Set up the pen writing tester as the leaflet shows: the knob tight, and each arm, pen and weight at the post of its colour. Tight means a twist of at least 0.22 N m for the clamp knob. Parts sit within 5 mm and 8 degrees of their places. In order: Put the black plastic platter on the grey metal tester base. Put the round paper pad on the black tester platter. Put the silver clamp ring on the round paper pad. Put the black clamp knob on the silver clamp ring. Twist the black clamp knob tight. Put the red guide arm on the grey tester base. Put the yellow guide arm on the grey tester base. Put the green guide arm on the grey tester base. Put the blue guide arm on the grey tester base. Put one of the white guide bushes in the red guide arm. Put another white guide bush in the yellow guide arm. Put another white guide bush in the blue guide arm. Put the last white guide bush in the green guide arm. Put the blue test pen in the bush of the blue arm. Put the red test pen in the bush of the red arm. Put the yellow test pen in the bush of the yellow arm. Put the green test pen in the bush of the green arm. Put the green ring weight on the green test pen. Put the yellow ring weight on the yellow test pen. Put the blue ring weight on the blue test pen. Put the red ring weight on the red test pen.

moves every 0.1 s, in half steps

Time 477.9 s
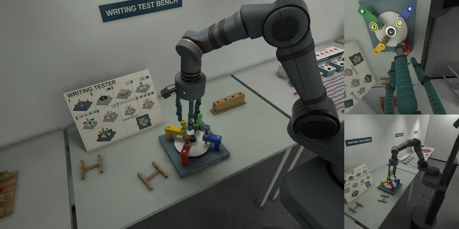C542 R506638394496600502590505456060e561545370

R537460572494500492535
R536480569496500494500
R527492551
R519496532
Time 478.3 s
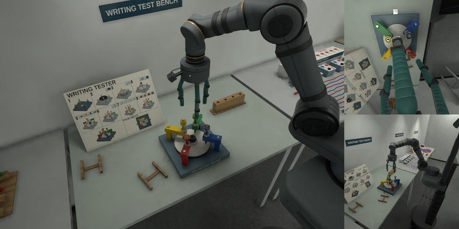C542 R512634406499600499590501456090e563547377

R509498516501500498500
R504500508
hold
hold
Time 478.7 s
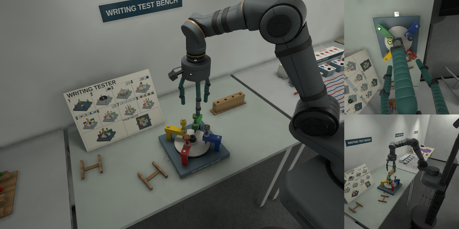C542 R514633408500600499590500456090e563547378

hold
hold
hold
hold
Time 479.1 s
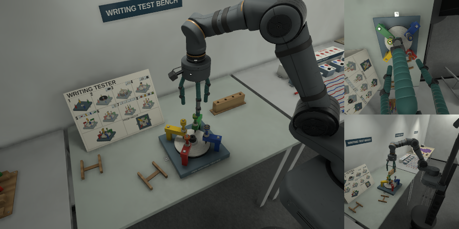C542 R514633408500600500590500456090e563547378

hold
hold
hold
hold
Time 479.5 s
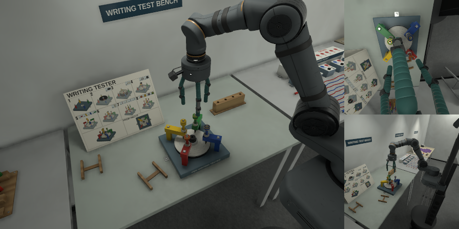C542 R514633408500600500590500456090e563547378

done
